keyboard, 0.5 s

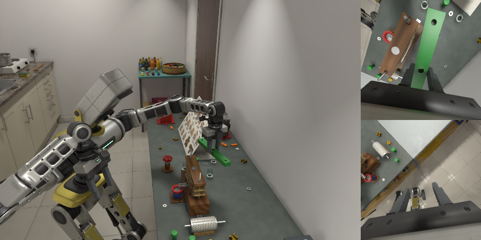R -244 578 674, 27 96 -11, -37 0 -93, 57. L 168 654 1048, 1 100 0, 89 -1 45, 32. Base. Camera 911, 1 43 90, 100 -2 0

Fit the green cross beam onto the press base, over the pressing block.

L> a18 r40 s54 e16 x6
